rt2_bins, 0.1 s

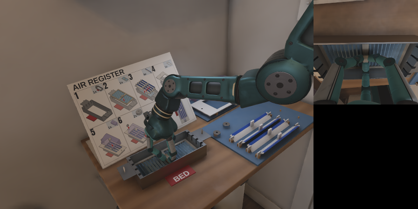R 406 244 28, -10 -6 -99, -38 -92 9, 9, tips 0 -13 152, 12 7 152, -10 6 151. Base. Camera -96 422 525, 83 -27 -49, -37 -92 -12

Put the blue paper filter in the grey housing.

0 128 128 127 128 128 128 245 128 124 130 133 131 130 125 130 130 128 128 128
